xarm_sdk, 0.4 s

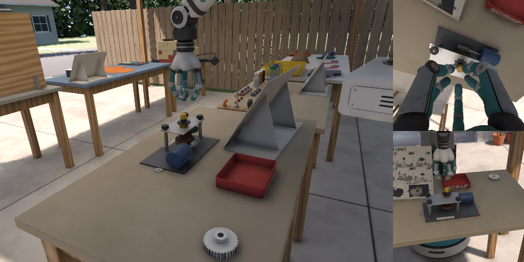R 669 105 206, 0 0 -100, 35 94 0, 36, tips 0 -26 147, 24 -8 147, 15 21 146, -15 21 146, -24 -8 147. Camera 44 775 438, 61 -70 -37, -76 -65 -3
arm.set_servo_cartesian([668.7, 105.0, 205.5, -179.9, 0.0, 159.6])
arm.set_gripper_position(192)
arm.move_thumb(0.0, -25.8, 146.7)
arm.move_index(24.5, -7.8, 146.7)
arm.move_middle(15.2, 20.9, 146.2)
arm.move_ring(-15.2, 20.9, 146.2)
arm.move_little(-24.5, -7.9, 146.7)

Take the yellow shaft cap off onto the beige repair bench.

arm.set_servo_cartesian([675.7, 116.5, 201.4, -180.4, 0.1, 158.1])
arm.set_gripper_position(194)
arm.move_thumb(0.0, -26.5, 146.7)
arm.move_index(24.8, -7.8, 147.0)
arm.move_middle(15.5, 21.1, 146.3)
arm.move_ring(-15.5, 21.1, 146.3)
arm.move_little(-24.8, -7.8, 147.0)
